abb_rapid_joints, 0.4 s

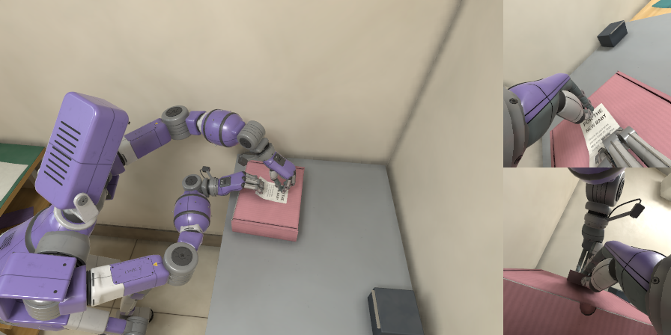R joints 109 -15 -93 76 -24 -97 103, 618 206 91, 87 5 -49, 49 -21 85, 0, tips 15 43 123, 21 54 124, 4 56 125, -13 56 121. L joints 131 43 -80 79 82 -62 13, 692 181 106, 6 -3 -100, -91 41 -7, 0, tips 15 -42 124, 21 -52 126, 4 -51 125, -13 -51 121. Torso joints 241. Base. Camera 549 -529 1002, 4 67 -74, 100 -5 1
T_ROB_R: MoveAbsJ [109.0,-15.0,-92.7,76.0,-24.5,-97.3,103.4], vmax, fine, tool0;
T_ROB_R: g_MoveTo 0.0;
T_ROB_R: Set_thumb [15.0,43.2,122.8];
T_ROB_R: Set_index [20.6,54.4,124.5];
T_ROB_R: Set_middle [3.6,55.7,124.9];
T_ROB_R: Set_ring [-12.6,55.9,120.8];
T_ROB_L: MoveAbsJ [131.0,42.8,-80.0,78.5,81.5,-62.5,12.6], vmax, fine, tool0;
T_ROB_L: g_MoveTo 0.0;
T_ROB_L: Set_thumb [14.8,-42.4,123.8];
T_ROB_L: Set_index [21.2,-52.4,125.6];
T_ROB_L: Set_middle [4.0,-50.5,125.1];
T_ROB_L: Set_ring [-12.5,-50.8,121.4];
Set_torso [241.4];
Set_base [0.0,0.0,0.0];

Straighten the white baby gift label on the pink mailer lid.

T_ROB_R: Set_thumb [15.8,48.9,120.6];
T_ROB_R: Set_index [20.4,49.6,122.6];
T_ROB_R: Set_middle [3.8,53.6,124.0];
T_ROB_R: Set_ring [-12.6,55.7,120.7];
T_ROB_L: MoveAbsJ [130.0,43.1,-80.2,79.0,80.8,-61.6,13.0], vmax, fine, tool0;
T_ROB_L: Set_thumb [15.0,-45.4,122.8];
T_ROB_L: Set_index [21.2,-49.4,124.4];
T_ROB_L: Set_middle [4.1,-49.5,124.2];
T_ROB_L: Set_ring [-12.5,-50.7,121.4];
Set_base [0.1,-0.3,0.0];
